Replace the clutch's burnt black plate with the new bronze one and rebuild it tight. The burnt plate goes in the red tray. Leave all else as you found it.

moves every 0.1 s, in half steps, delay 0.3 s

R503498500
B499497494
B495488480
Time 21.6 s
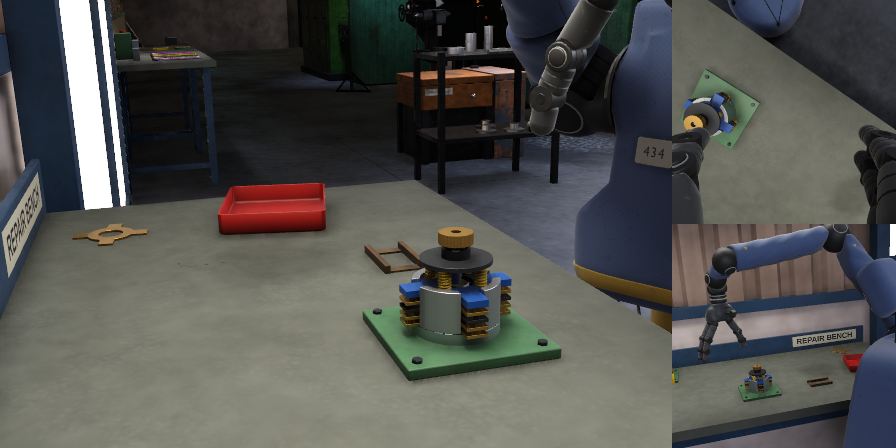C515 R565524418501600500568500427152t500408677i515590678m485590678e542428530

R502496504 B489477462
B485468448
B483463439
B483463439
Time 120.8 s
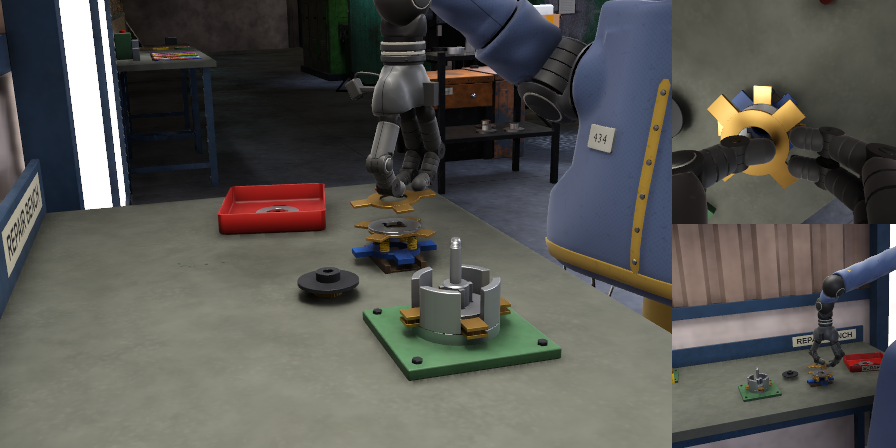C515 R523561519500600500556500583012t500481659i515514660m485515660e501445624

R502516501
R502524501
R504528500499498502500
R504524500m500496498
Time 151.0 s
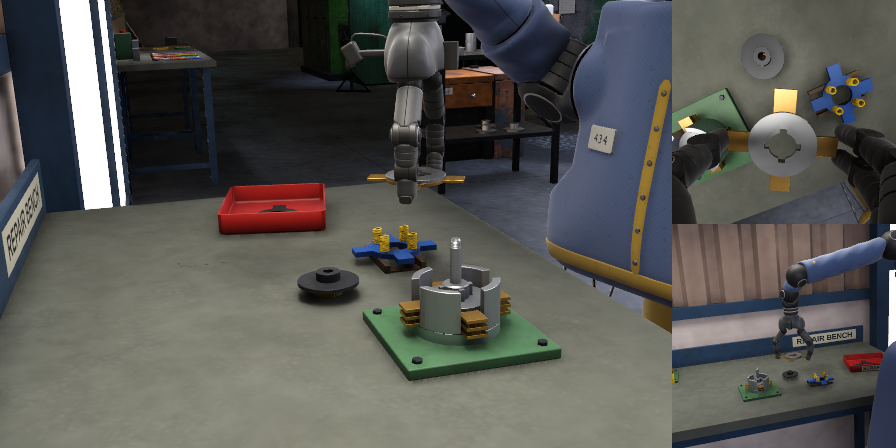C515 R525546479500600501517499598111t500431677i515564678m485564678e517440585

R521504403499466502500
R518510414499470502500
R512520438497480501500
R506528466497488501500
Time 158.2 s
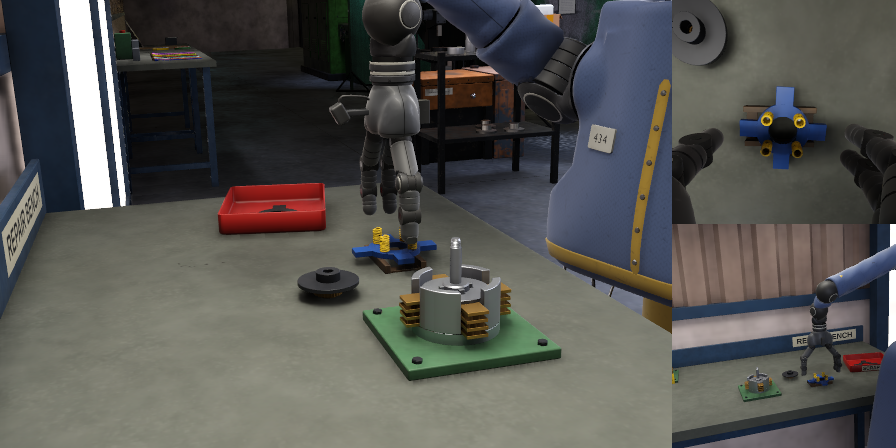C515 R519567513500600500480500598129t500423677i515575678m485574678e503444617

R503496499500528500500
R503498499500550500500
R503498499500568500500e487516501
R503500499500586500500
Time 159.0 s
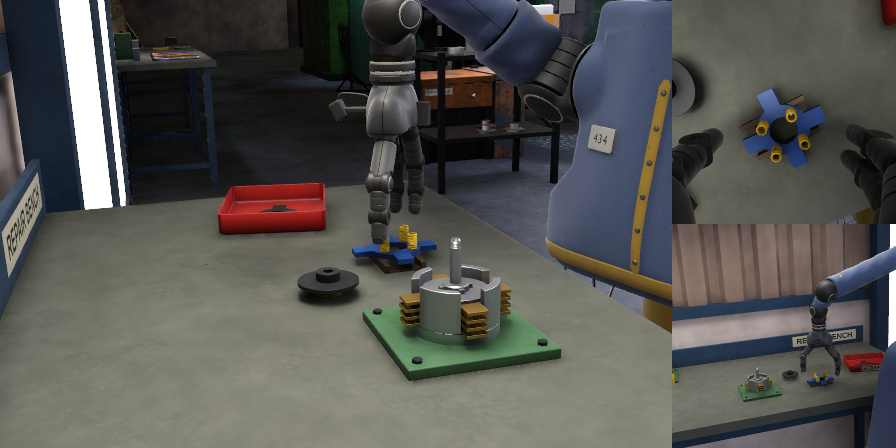C515 R519567513500600500547500588129t500423677i515575678m485574678e499448617

R503498497500584500500
R503498499500564500500e488514502
R502498501500542500500
R504498500500522500500
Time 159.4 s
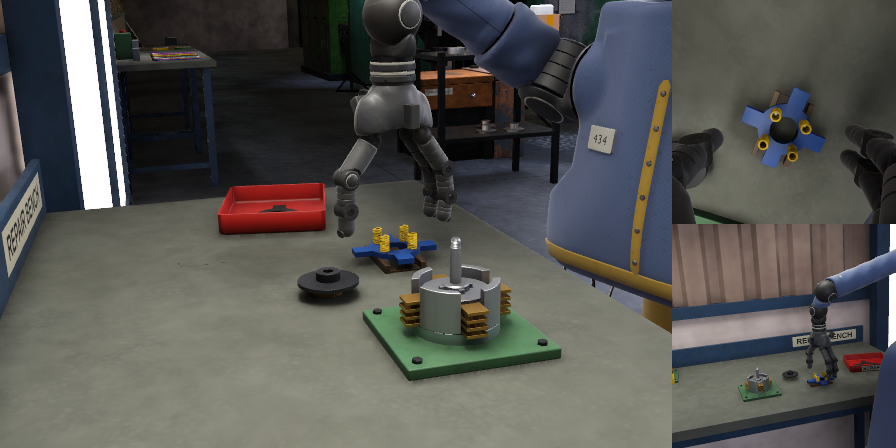C515 R519567512500600500592500539129t500423677i515575678m485574678e496453617

R504498500
hold
hold
R502508501
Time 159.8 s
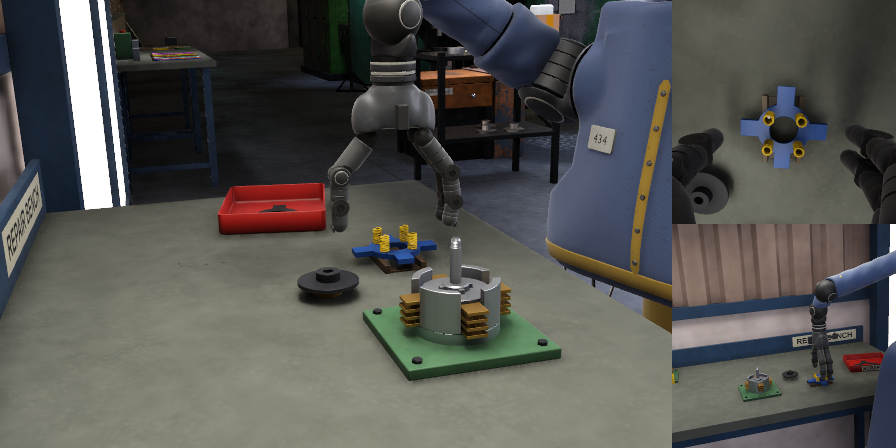C515 R519567513500600500598500519129t500423677i515575678m485574678e495453617

R502520501
R502534501
R503542499
R503538499
R503526499
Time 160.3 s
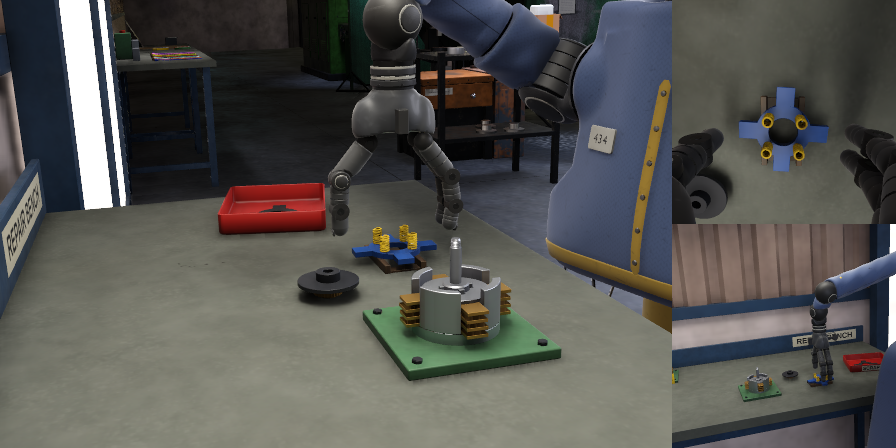C515 R519570513500600500598500520129t500423677i515575678m485574678e494456616

R504512500
hold
hold
hold
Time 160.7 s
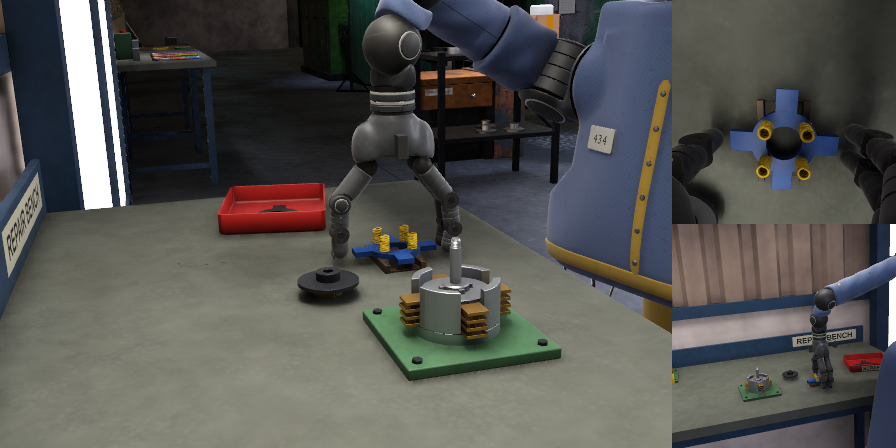C515 R519577513500600500598500520129t500423677i515575678m485574678e492459615

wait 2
R503498499
Re501498498
hold
R503498499
hold
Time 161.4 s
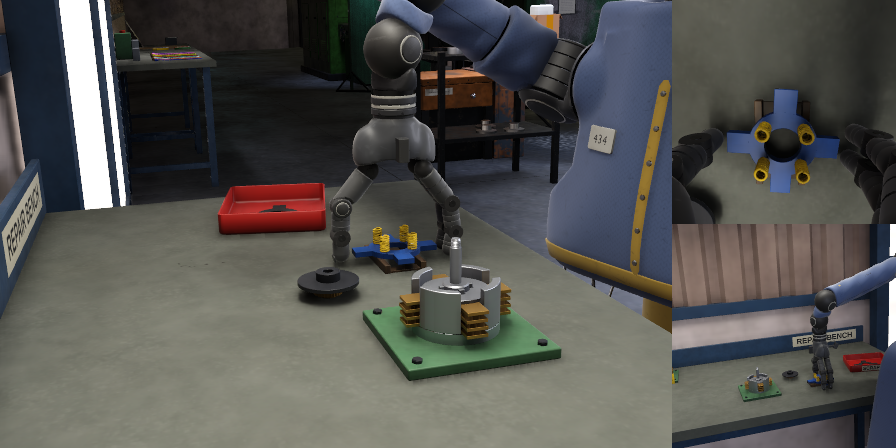C515 R519578513500600500598500520129t500423677i515575678m485574678e491460615

hold
Rt500512500i500492500m500493500
Rt500515500i500488500m500489500
Ri500488500m500489500
Rt500495500i500488500m500489500
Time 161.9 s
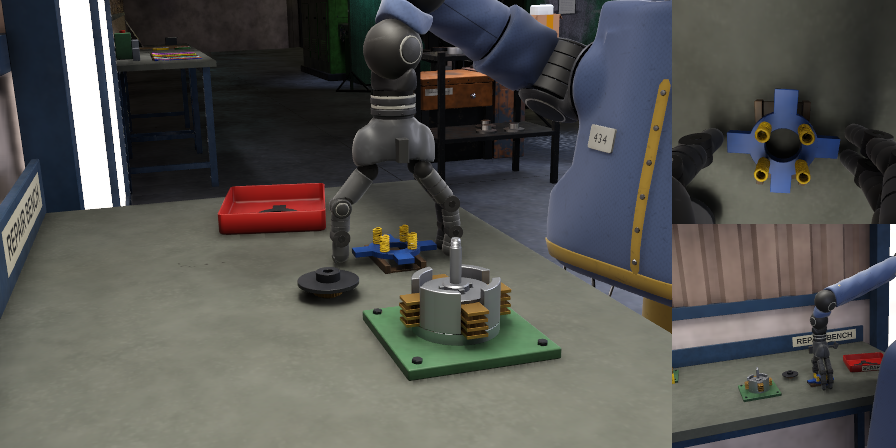C515 R519578513500600500598500520125t500426677i515573678m485573678e492459614

Rt500497500i500499500m500499500
Rt500503502i500498501m500499501
Rt500511502i500499501m500499501
Rt500508502i500496501m500496501
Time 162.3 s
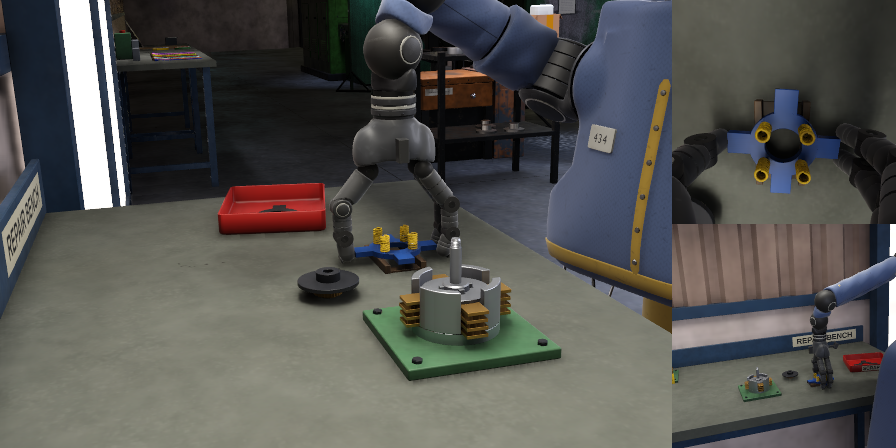C515 R519578513500600500598500520113t500428676i515563678m485564678e492459614

Rt500509500i500491500m500491500
Ri500490500
R503496499t500509500i500491500
R503492499
R503488499i500493500
R503484499
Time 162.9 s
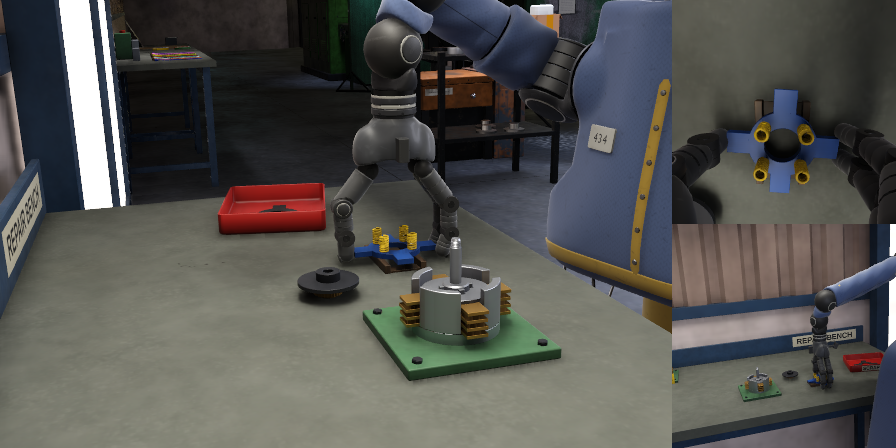C515 R519578513500600500598500520110t500431677i515563678m485564678e492459614

R503484499
R503484499
R503486499
hold
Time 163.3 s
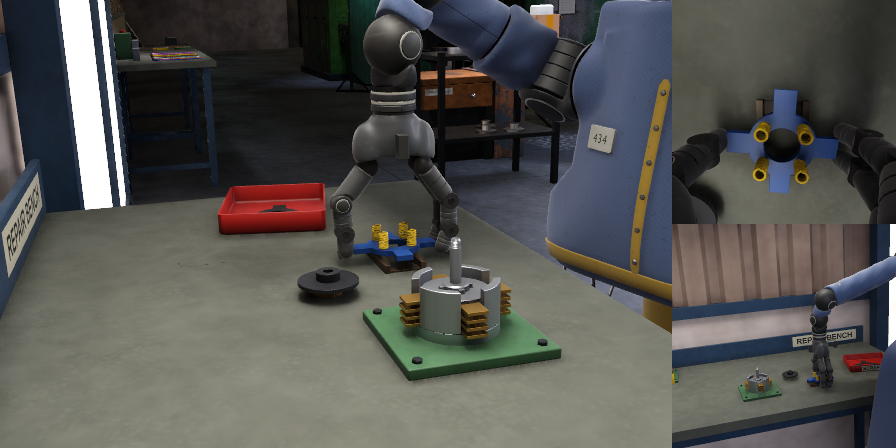C515 R519576513500600500598500520110t500431677i515563678m485564678e492458615

hold
R503494499
hold
R503488499
R503476499
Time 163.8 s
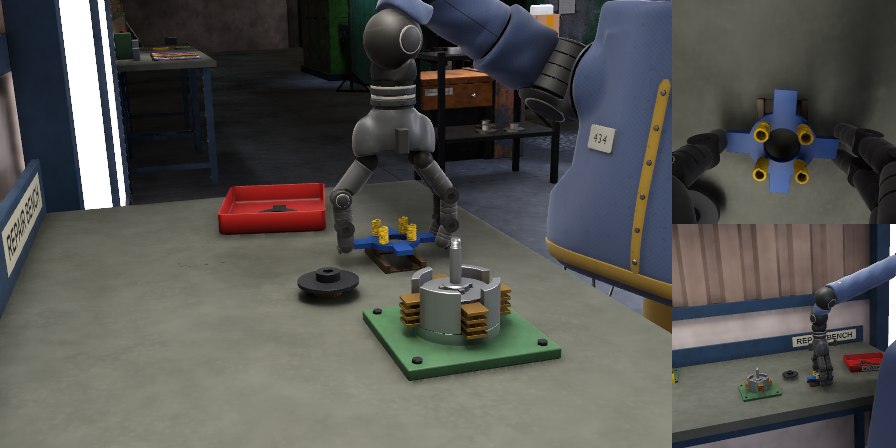C515 R519574513500600500598500520110t500431677i515563678m485564678e492457615

R504454495500498500500
R505430487500492500500e526464504
R508414471502482501500e537452489
R512408449501466503500e545448469
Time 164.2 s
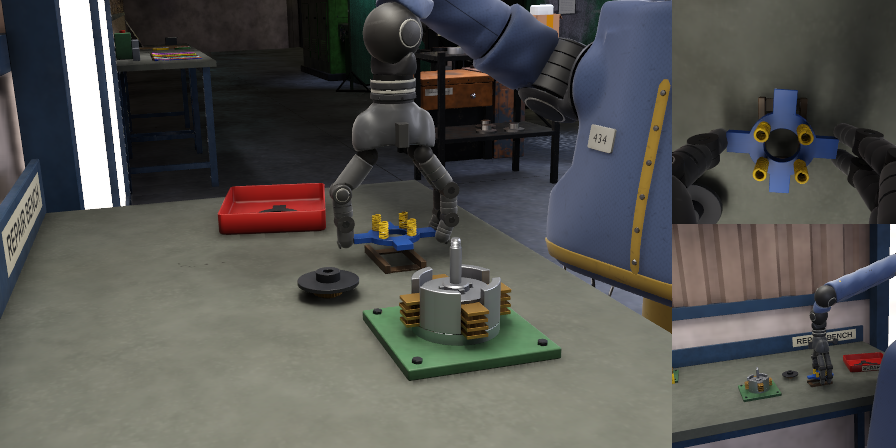C515 R519570512500600500598500520110t500431677i515563678m485564678e494455616

R515418426502452501500e548454446
R516434409500440500500e551460428
R518454397500432500500e555466414
R521470392499428502500e554474405
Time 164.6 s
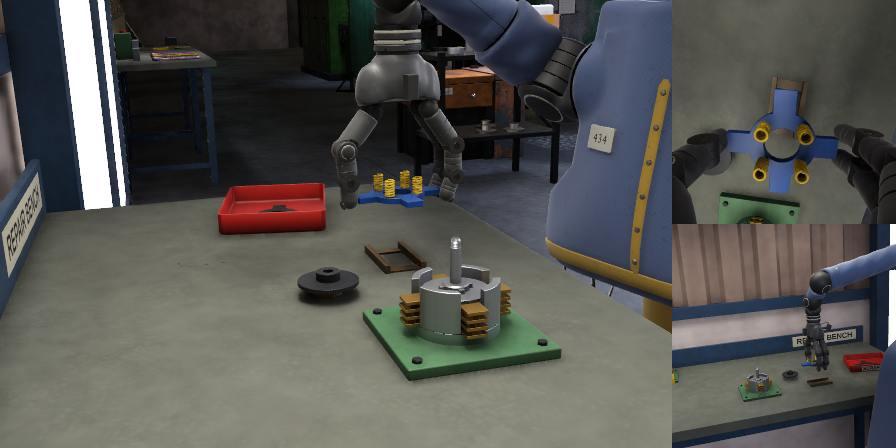C515 R521553503500600500591500542110t500431677i515563678m485564678e503445610

R521484390499426502500e556484400
R520490389499424502500e558490401
R520498387499424502500e561494400
R520500387499424502500e564498401
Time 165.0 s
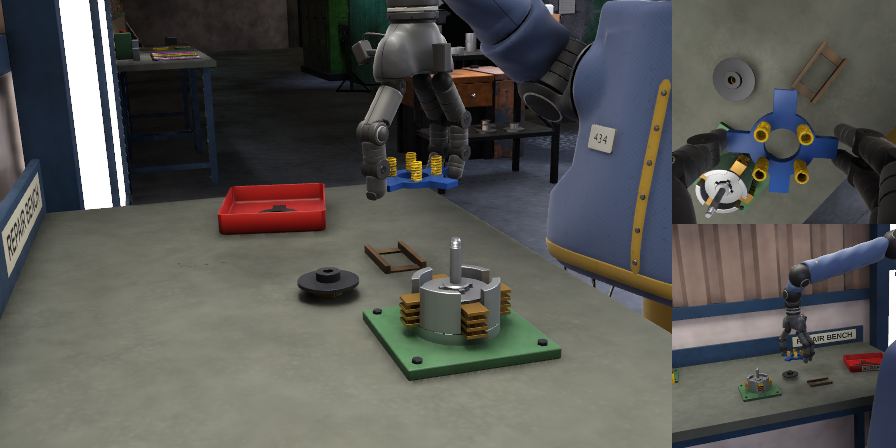C515 R524547484500600500564500577110t500431677i515563678m485564678e512439596

R520502394497428501500e565502406
R518504404497434501500
R514510424497446501500
R511520446497462501500
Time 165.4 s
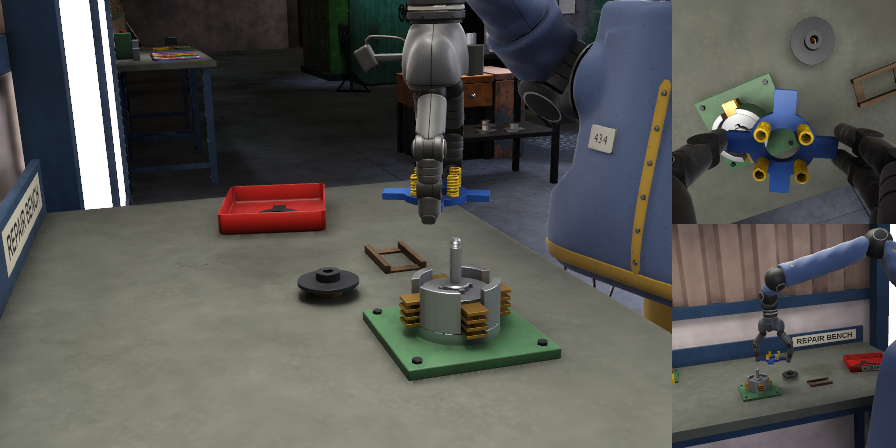C515 R528547460500600501513499599110t500431677i515563678m485564678e526437574

R505534472497480501500
R502548490
R502552501
R501542503
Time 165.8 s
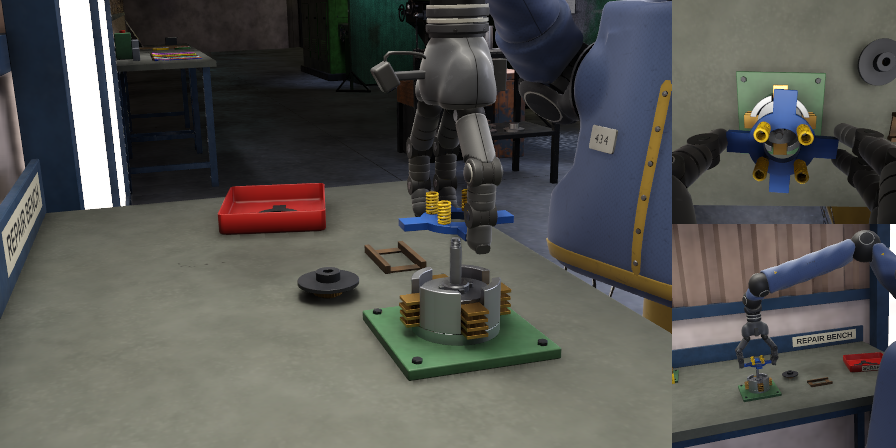C515 R531552445500600500478500598110t500431677i515563678m485564678e537440557

R502524501500500500500
R504508502
R504498502
hold
